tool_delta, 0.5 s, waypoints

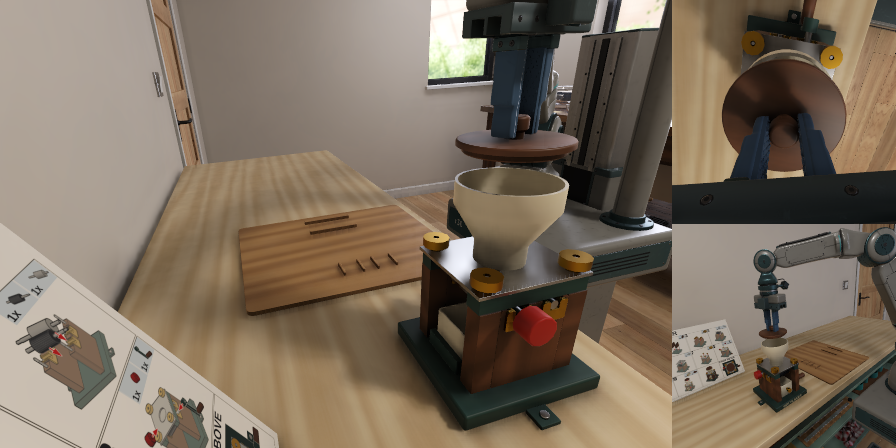R 167 54 353, 0 100 0, 86 0 51, 22. Base. Camera 342, -2 39 92, 100 6 0

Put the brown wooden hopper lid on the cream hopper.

R501501514500500500490 B500500500
